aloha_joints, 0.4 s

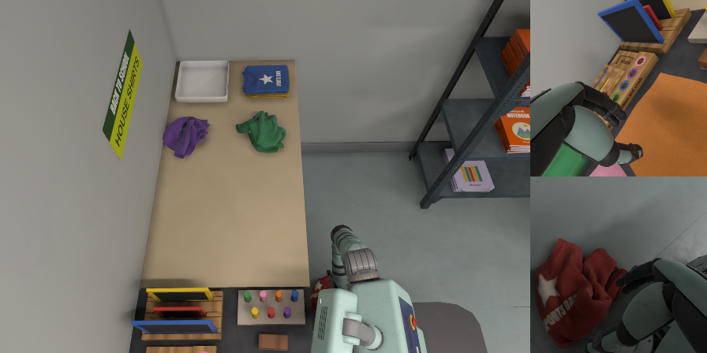R joints 26 49 -83 81 23 -45 -93, 162 -321 184, 47 4 -88, -87 -15 -47, 70, tips 13 -2 105, 18 81 105, 3 80 105. L joints 141 94 -50 127 149 -119 97, 455 199 972, 0 -1 -100, -97 26 0, 35, tips 13 -15 105, 18 -63 106, 4 -63 105. Torso joints 7. Base. Camera 474 170 2129, 1 -52 -86, -100 0 -1
[2.455, 1.642, -0.880, 2.222, 2.602, -2.076, 1.697, 0.43, 0.013, -0.015, 0.105, 0.018, -0.063, 0.106, 0.004, -0.063, 0.105, 0.447, 0.850, -1.457, 1.420, 0.404, -0.783, -1.625, 0.87, 0.013, -0.002, 0.105, 0.018, 0.081, 0.105, 0.003, 0.080, 0.105, 0.007, 0.000, 0.000, 0.000]

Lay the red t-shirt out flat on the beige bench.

[2.454, 1.642, -0.880, 2.222, 2.601, -2.075, 1.697, 0.44, 0.013, -0.015, 0.105, 0.018, -0.063, 0.105, 0.003, -0.063, 0.105, 0.485, 0.698, -1.480, 1.138, 0.402, -0.649, -1.679, 0.87, 0.013, -0.002, 0.105, 0.018, 0.081, 0.105, 0.003, 0.080, 0.105, 0.007, 0.000, 0.000, 0.000]
